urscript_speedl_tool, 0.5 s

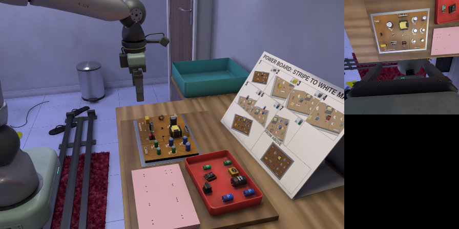R -110 353 786, 0 100 0, 22 0 -98, 110. Base. Camera 561, -1 49 87, 100 1 0

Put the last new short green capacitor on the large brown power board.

halt
